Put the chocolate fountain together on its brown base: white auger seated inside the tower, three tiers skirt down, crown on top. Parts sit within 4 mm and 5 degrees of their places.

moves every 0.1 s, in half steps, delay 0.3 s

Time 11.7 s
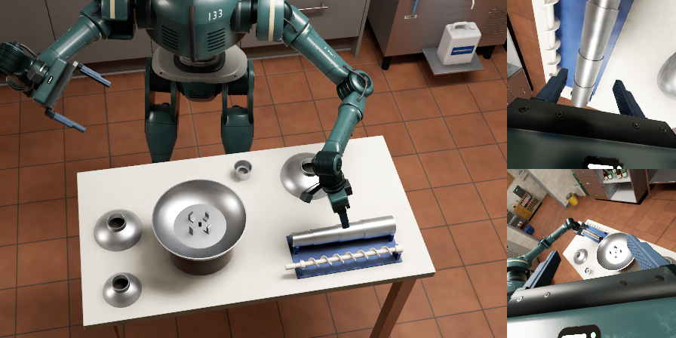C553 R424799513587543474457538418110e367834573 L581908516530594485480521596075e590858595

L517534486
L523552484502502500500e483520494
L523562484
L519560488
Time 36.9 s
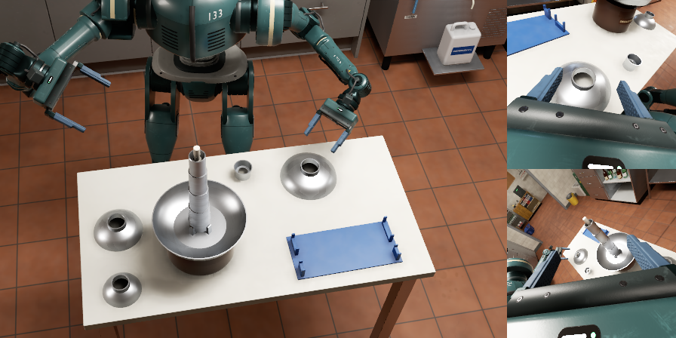C553 R424799513587543474457538418110e367834573 L570909581444548432422499563090e558875679

hold
hold
L490512483
L479526466
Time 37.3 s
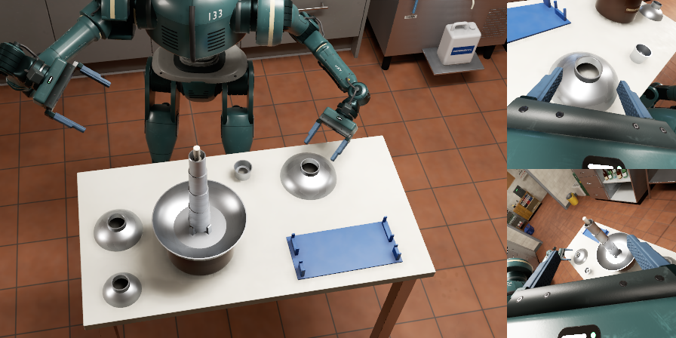C553 R424799513587543474457538418110e367834573 L569914579444548432422500563090e558876678

L470532457
L468530457502500498480
L472524464
L480516476
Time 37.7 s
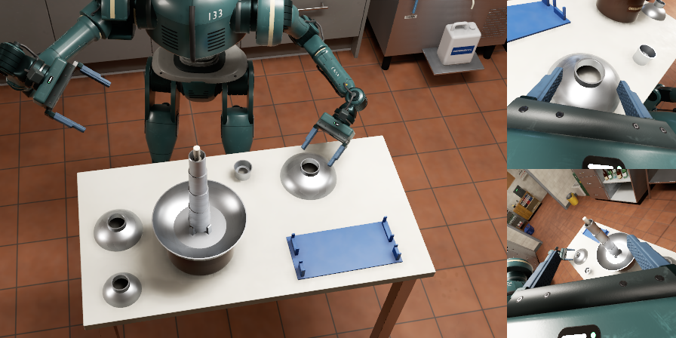C553 R424799513587543474457538418110e367834573 L566918573444548432422500563090e558879674

L489508487
hold
hold
L502500502500498500460
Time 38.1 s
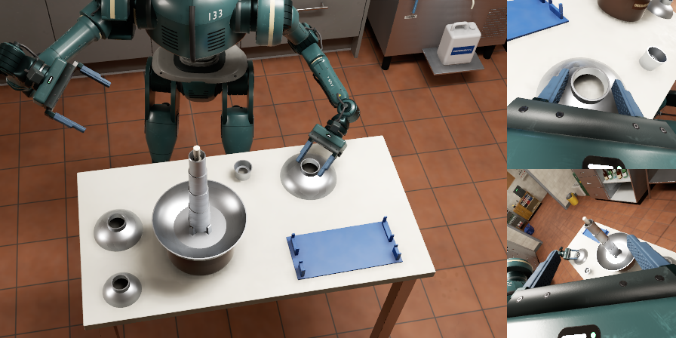C553 R424799513587543474457538418110e367834573 L561922567445549432422500563070e558882671

L502500502500500500460
L500500500500500500460
L498502500500500500460
L498502500500500500490
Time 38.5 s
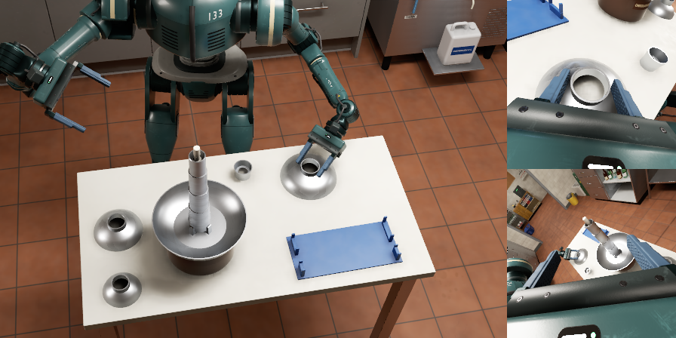C553 R424799513587543474457538418110e367834573 L561921567445549432422500563060e557882671

L500502500500500500490
L500502500500500500490
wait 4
L498476498
L496446496e507492507
L491414491500502500500e515488507
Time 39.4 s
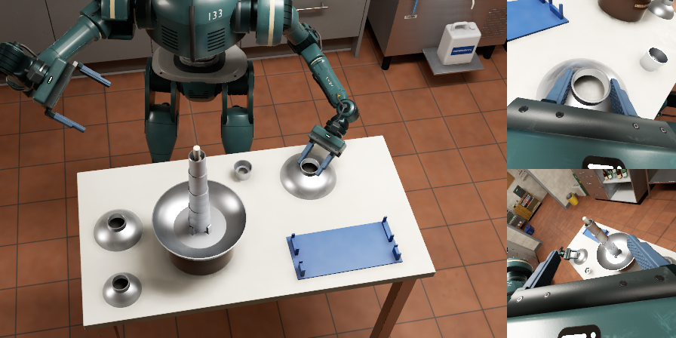C553 R424799513587543474457538418110e367834573 L561921567445549432422500563059e557882671

L485400487e524484504
L476394482498504500500
L472396477498506500500
L469398475500506502500
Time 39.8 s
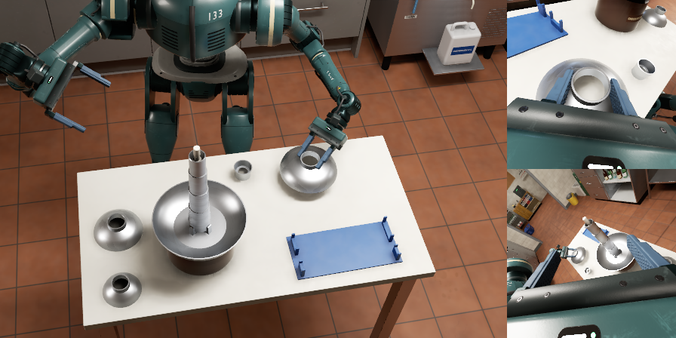C553 R424799513587543474457538418110e367834573 L559906566445549433423500563059e561879672

L467398473500506502500
L465398471498506500500
L463400469498506500500
L463402469500504500500
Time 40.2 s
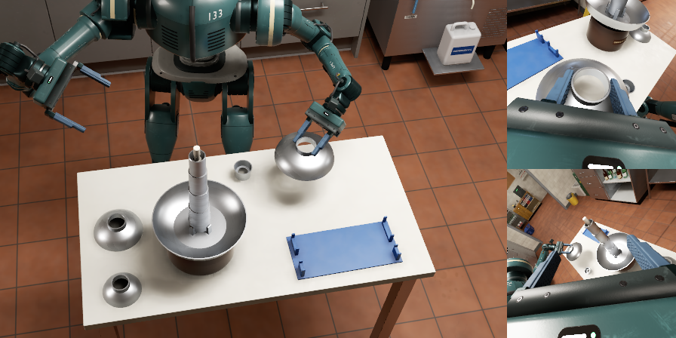C553 R424799513587543474457538418110e367834573 L553884561442549435425499566059e570876668

L461404470500504500500
L459404468500506500500
L459404466498506502500
L458404464498504502500
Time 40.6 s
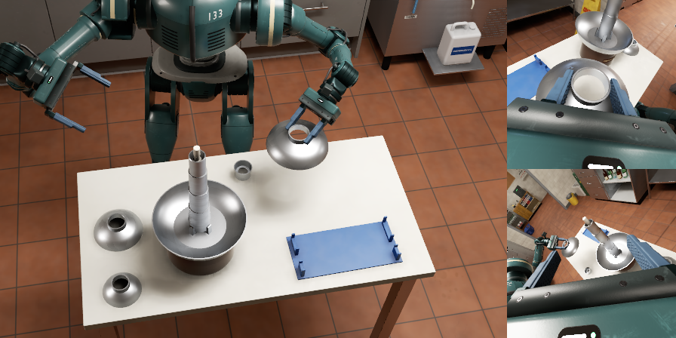C553 R424799513587543474457538418110e367834573 L544863554440549437428500569059e584872655

L456406464500504500500
L454408462500506500500
L454410462
L454418462498504500500
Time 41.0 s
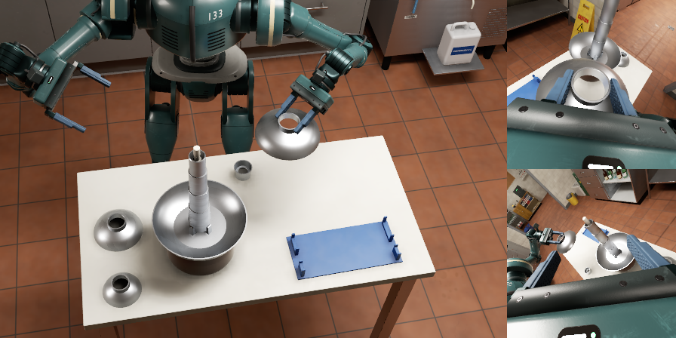C553 R424799513587543474457538418110e367834573 L535843547437549440431500572059e599858635

L459428466498504500500
L460432464498504502500e503308488
L456428458498504502500e476308480
L443428449500504500500e458334460
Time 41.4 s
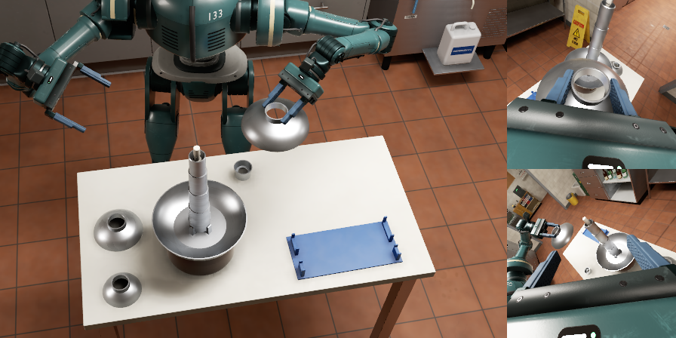C553 R424799513587543474457538418110e367834573 L525826540435550442434500575059e608826623

L434432444498506500500e446372443
L428440441498506502500e441404433
L424448437498506502500
L419460433
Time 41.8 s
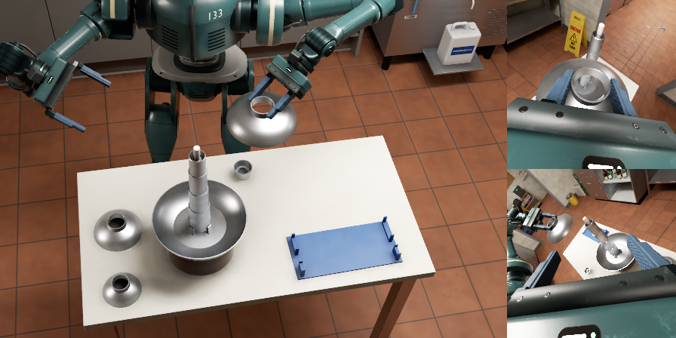C553 R424799513587543474457538418110e367834573 L514811530433550445436500577059e600790616

L417472432498506500500e434460416
L417482432e434476416
L419490431498504502500e430484420
L426494437
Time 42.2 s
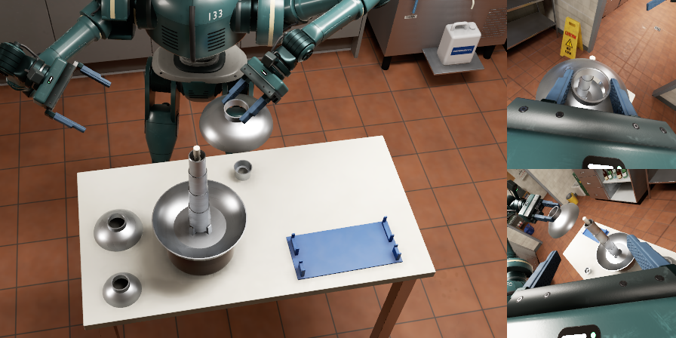C553 R424799513587543474457538418110e367834573 L496803517431550447439500580059e586776600

L443498449
L465500465
L486502483
L497500494
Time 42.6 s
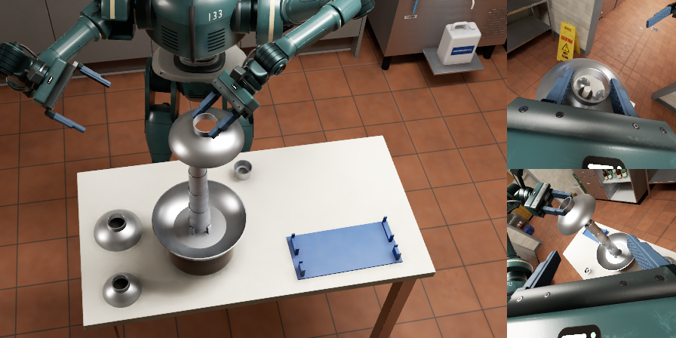C553 R424799513587543474457538418110e367834573 L480802504430549449441500581059e572773586

hold
L502498500
hold
hold
L502498500
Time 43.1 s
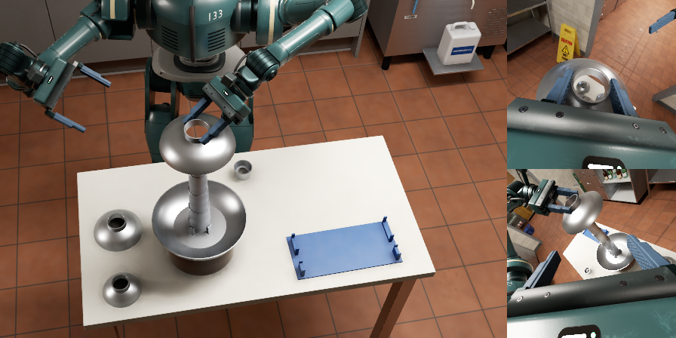C553 R424799513587543474457538418110e367834573 L479802502430549448441500581059e570773584

L504498500
hold
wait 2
L496524504
L493554507
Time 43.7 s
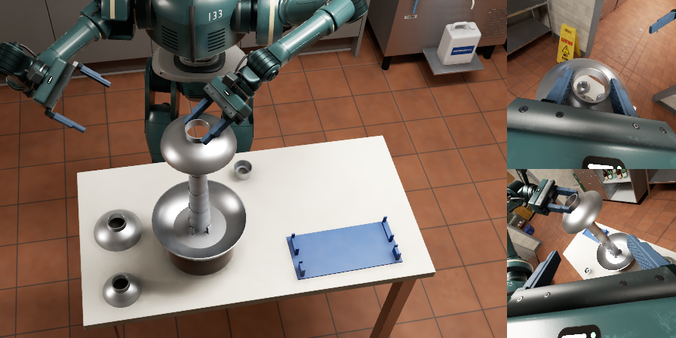C553 R424799513587543474457538418110e367834573 L479802502430549448441500581059e571773584

L495584507
L497598506
L498608504
L500602504
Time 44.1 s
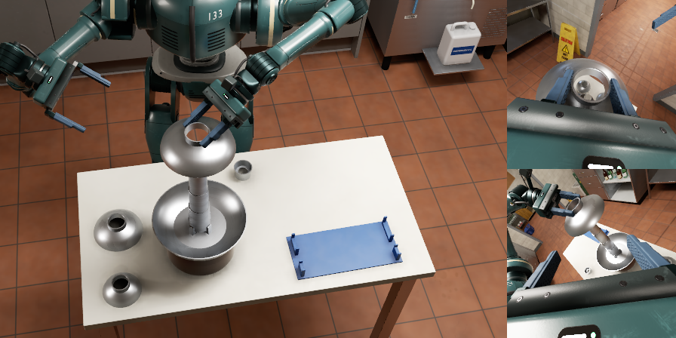C553 R424799513587543474457538418110e367834573 L478809503430548448441500581059e571774583

L500574502
L500544502
L500528500
L500526502
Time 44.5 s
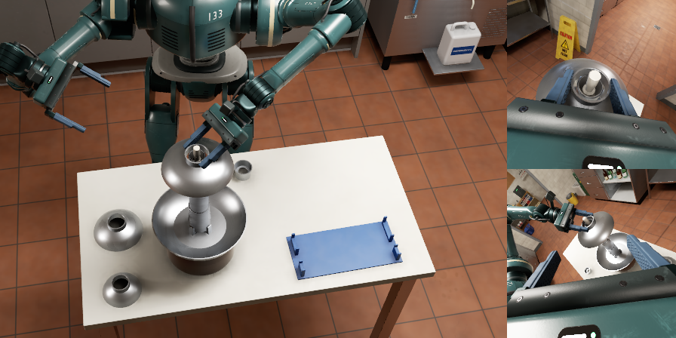C553 R424799513587543474457538418110e367834573 L478831504429549448441500581059e569779578

L502526500
L502526500e505518489
L502526498e507520487
L496530502500502500500e515534485
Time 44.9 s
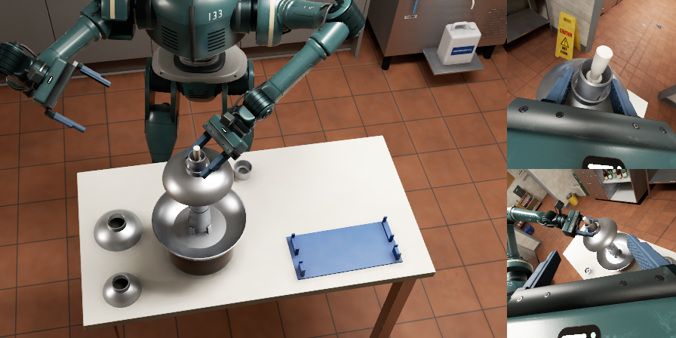C553 R424799513587543474457538418110e367834573 L478838504429549448441500581059e569780576

L496536504e536574480
L502538500500498500500
L506538497
L500538500e509540489
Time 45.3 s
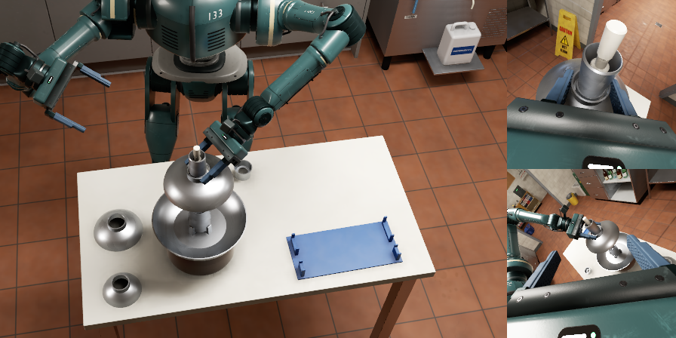C553 R424799513587543474457538418110e367834573 L477844504429549450442500581059e572789573

L498538502e499522490
L500534500e493506493
L502522500e493500495
Le496498498
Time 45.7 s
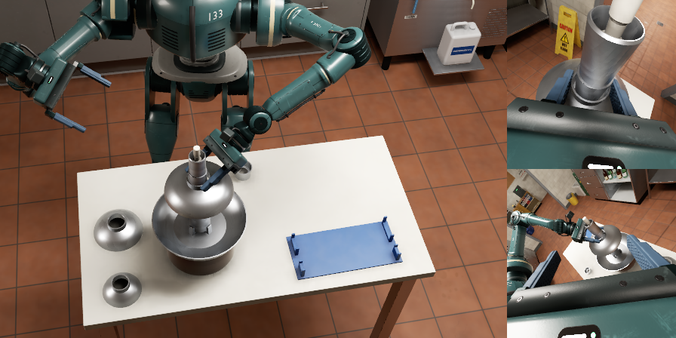C553 R424799513587543474457538418110e367834573 L478852504430549449441500581059e575799570

hold
hold
hold
hold
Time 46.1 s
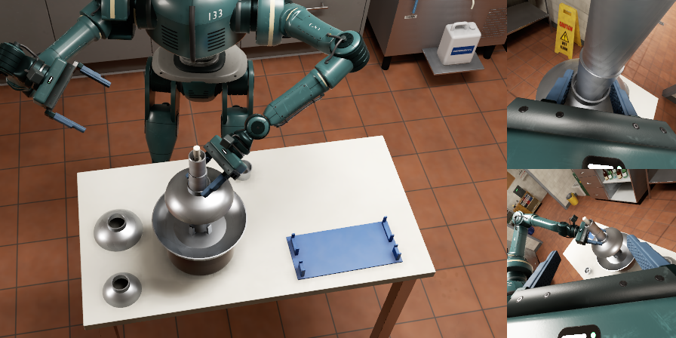C553 R424799513587543474457538418110e367834573 L478856503429549449441500581059e574800569

L498498502
hold
L498500500
hold
hold
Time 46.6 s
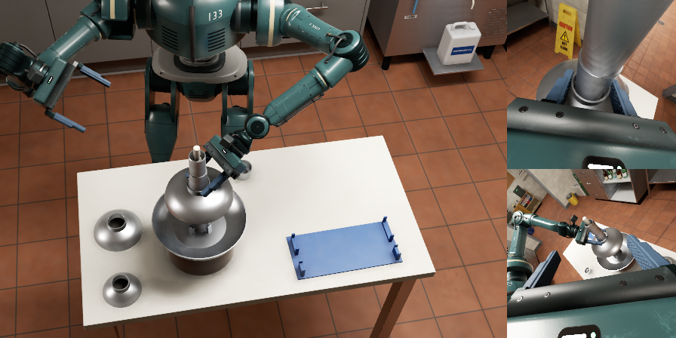C553 R424799513587543474457538418110e367834573 L478856504429549449441500581059e574800569

hold
L500500502e498496500
L500506500e496496498
L500510500e496498496
L500510500e496500496
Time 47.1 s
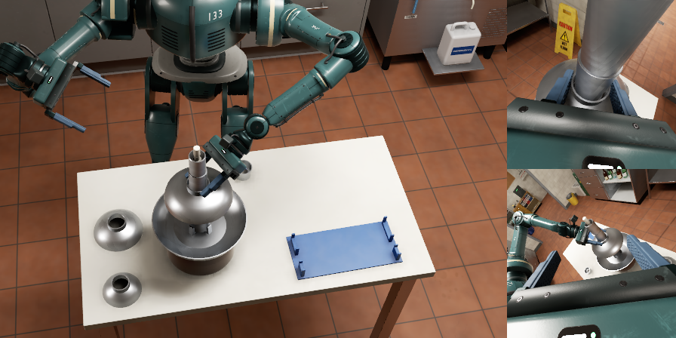C553 R424799513587543474457538418110e367834573 L478856504429549449441500581059e574799569

L500512500e494498497
L500510500
hold
L500500500
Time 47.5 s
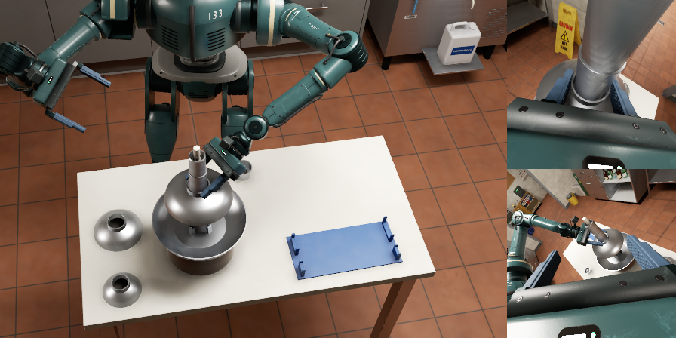C553 R424799513587543474457538418110e367834573 L478858504429549449441500581059e573799568

hold
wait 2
L500510500e489494495
L500518500e487492493
L500512500e491494495
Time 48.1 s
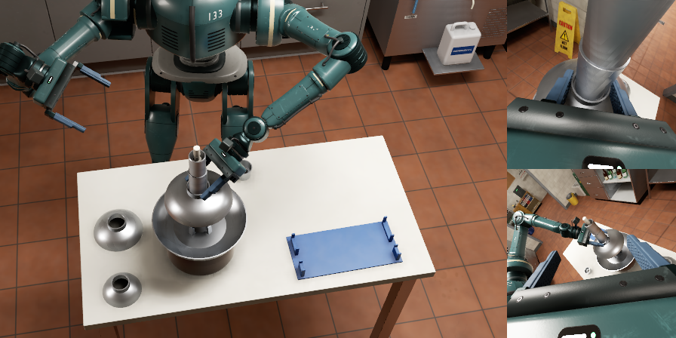C553 R424799513587543474457538418110e367834573 L478860503429549449441500581059e573800568

L502504500502500500500e496498498
Le500500500
hold
hold
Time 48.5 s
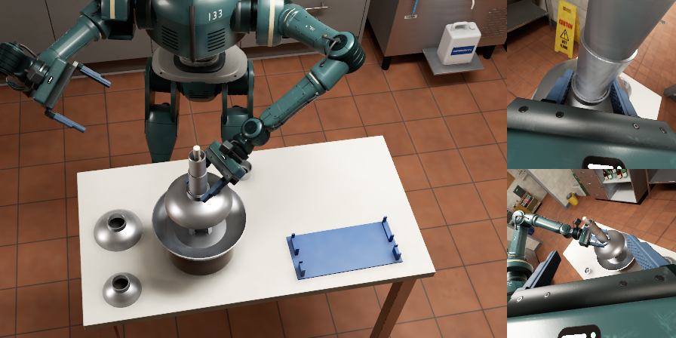C553 R424799513587543474457538418110e367834573 L478862503430550449441500581059e571799567

hold
R500502500 L500502500
R500514500e500514500 L500512500e498512500
R500530500e500530500 L500528500e498528500
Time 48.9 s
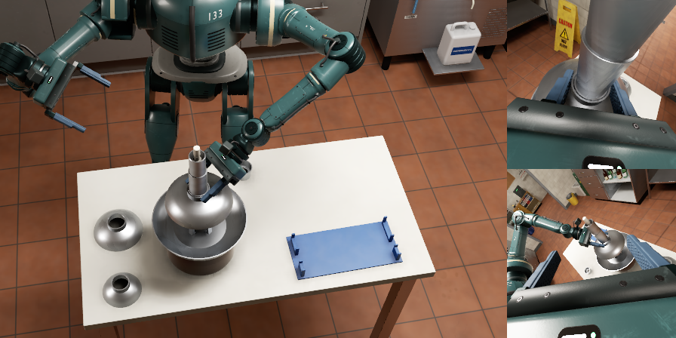C553 R424799513587543474457538418110e367834573 L478862503430550449441499581059e572799568

R500544500e500544500 L500544502e500542500
R500548500e500548502 L500550500e502550498
R500548500e498546502 L500548500e502548498
R500538500e500540498 L500536500e500538502
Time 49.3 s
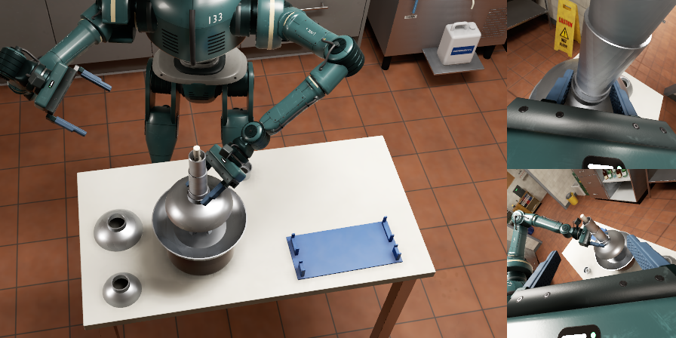C553 R424805513587543474457538418110e367840573 L478868503430550449441499581059e571805567

R500522502e502524496 L500520502e498522502
Le500506502
hold
hold
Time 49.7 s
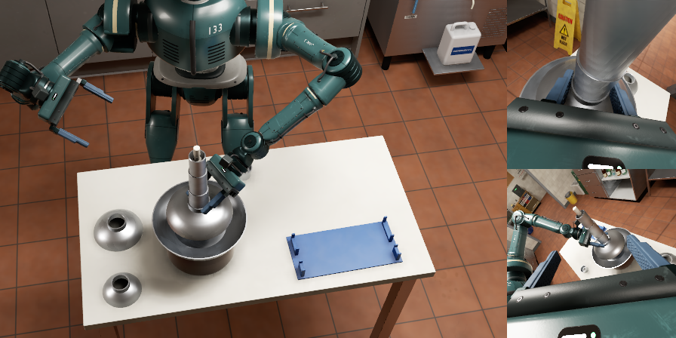C553 R424813513587543474457538418110e367848573 L478876503429549449441499581059e572813568

hold
L500502500500500498520
hold
hold
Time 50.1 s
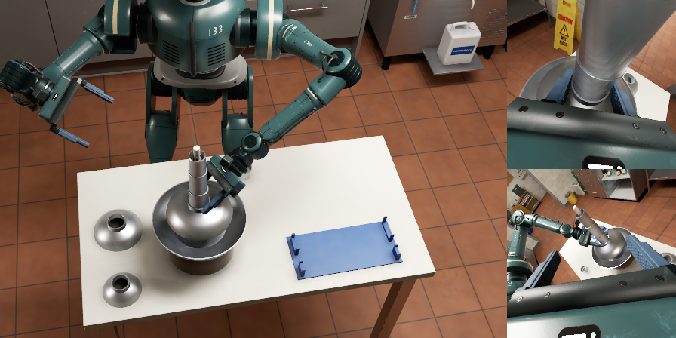C553 R424813513587543474457538418110e367848573 L478876504429549449441499581059e572813568

hold
hold
hold
R494526505500500500475 L522496516
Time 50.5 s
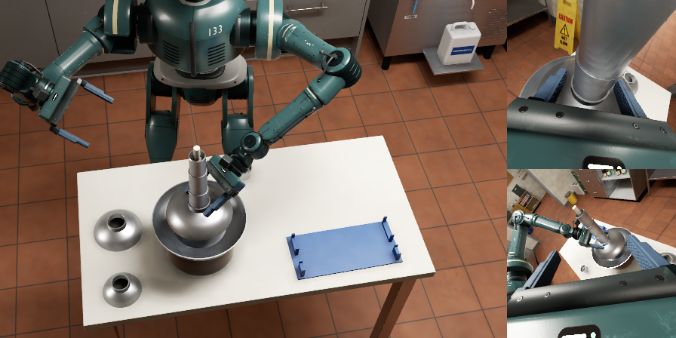C553 R424813513587543474457538418110e367848573 L478876504430550449441500581079e571812568

R489556509498502502500 L545490534500500502532
R483582514494504505500 L567478548502498504500e570496560
R481596516491506507500 L576466555503494506500e576490575
R477606516491506507500 L567446548507488513500e568484580
R477606516491506507500 L550424535510480521500e551478575
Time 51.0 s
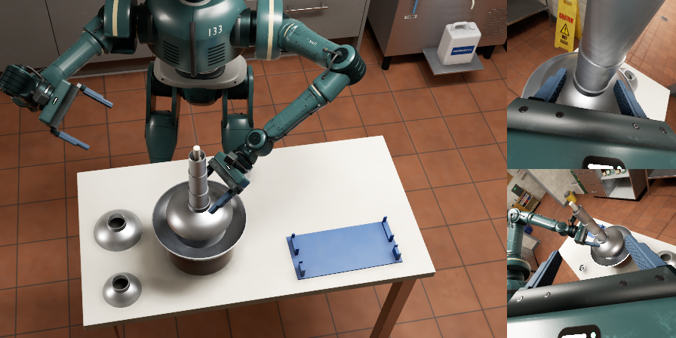C553 R423820514586543473456537418096e364855578 L484875508430549449441499581084e580812575

R477608516491506507500 L528406517513476527500e530470561
R477608516489506509500 L513398507513476527500e515464551
R477608516489506509500 L519402510513476527500e514462557
R479606516491506507500 L536408521513476527500e519466573
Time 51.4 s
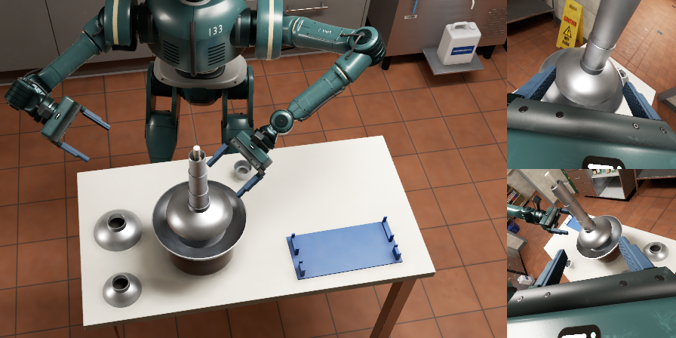C553 R418843518582546466450528418085e357868594 L497861517430544444433488573110e592807590

R479602516491506507500 L549416531513476527500e520468586
R479602514491506509500 L554424535513478527500
R479600514491508509500 L556434537512478525500
R481596514491506507500 L558440537512478523500
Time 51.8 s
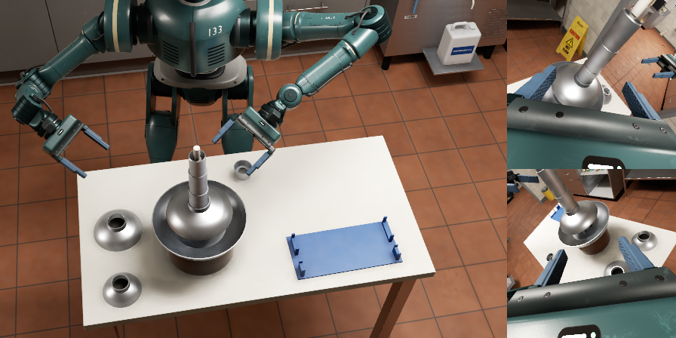C553 R413865522578547459446519418085e355878610 L503841520433536435426467559110e595800605

R483598512491506507500 L562442540512478523500
R483604510491506507500 L568440542510476525500e436418627
R490606505491508507500 L573438545510476525500e420428628
R500606498493506507500 L575442547510478525500e415446621
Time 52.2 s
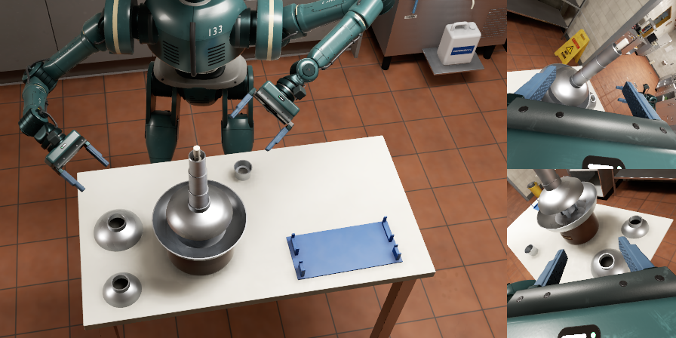C553 R409886525573548452441509420085e356884623 L515827529437530428426449543110e593789628

R511588489494504505500 L566450542508482519500e431472599
R518560482 L549464531505490510500e464498568
R517532484500502502500 L532480519e488506537
R509512493 L515492507e497504514
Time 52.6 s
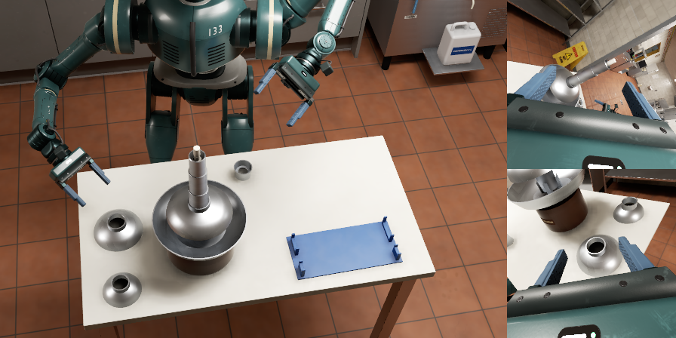C553 R408909526569548446438501422085e363892630 L530815538444525421431432527110e577778653

R502502498
hold
hold
hold
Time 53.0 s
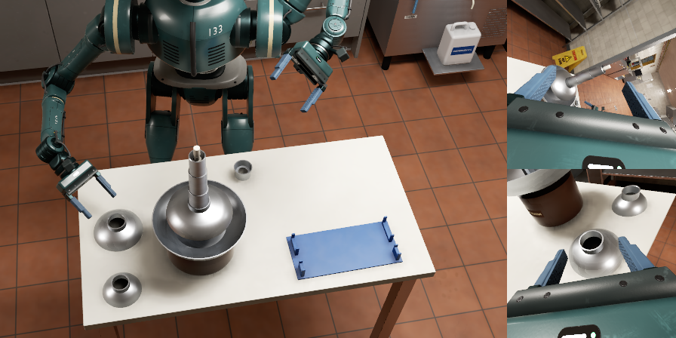C553 R411915524568549445437500422085e365894628 L535811542446525420432430524110e576779658

R513518493
R531536483
R542542472
R543536468500500500480
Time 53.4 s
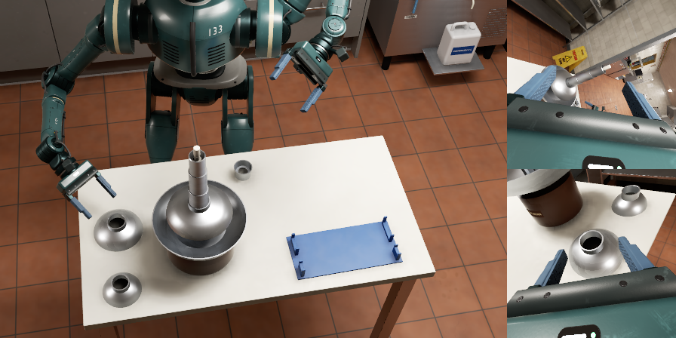C553 R412916523568549445437500422085e366894628 L535811542446525420432431524110e576779658

R535528470
R526520479
R513510489
hold
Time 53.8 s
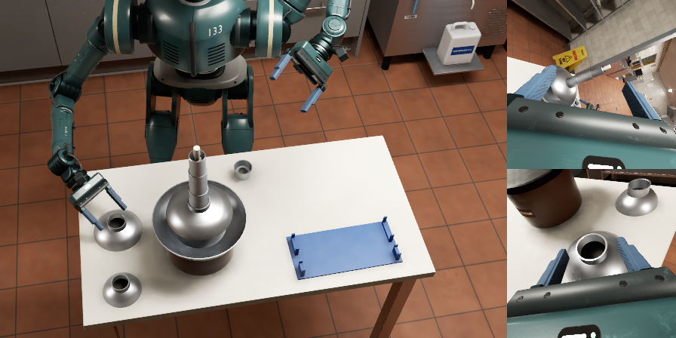C553 R420924517568549445437500422071e372898622 L535811542446525420432431524110e576779658

hold
R500500502500500500460
R500500502500500500460
R498500500500500500460
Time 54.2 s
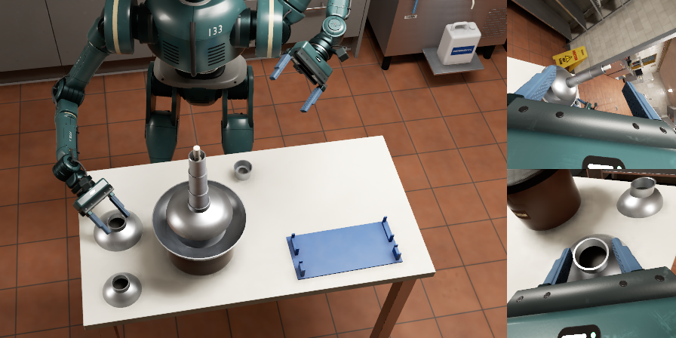C553 R422925516568549445437500422065e373899620 L535811542446525420432431524110e576779658

R498500500500500500460
R500500500500500500490
R500500500500500500490
R500500500500500500490
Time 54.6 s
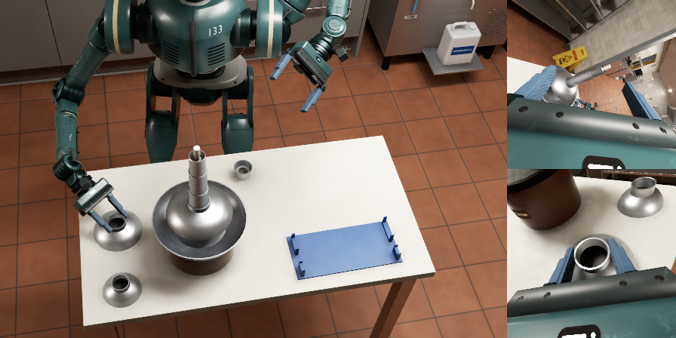C553 R422925516568549445437500422054e373899620 L535811542446525420432431524110e576779658

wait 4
R500472500
R502442500
R506414499500498500500e483484486
R512400501500496500500
R516390498500494500500
R518390498500494500500
